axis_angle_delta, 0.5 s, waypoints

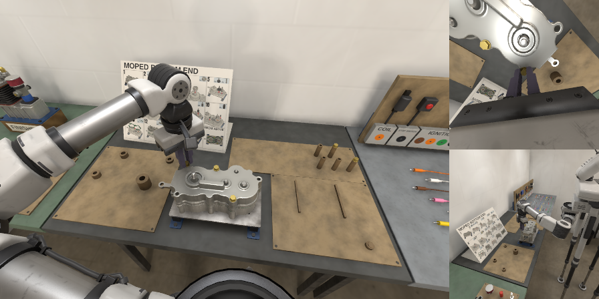R 607 159 971, -1 -1 -100, -74 67 0, 12. Base. Camera 251 9 1388, 70 8 -71, 12 -99 0

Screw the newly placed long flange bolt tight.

position: 0.0 0.0 0.0; rotation: -0.01 -0.01 -1.00 65.4; gripper: 0.0
base: 0.0 0.0 0.0
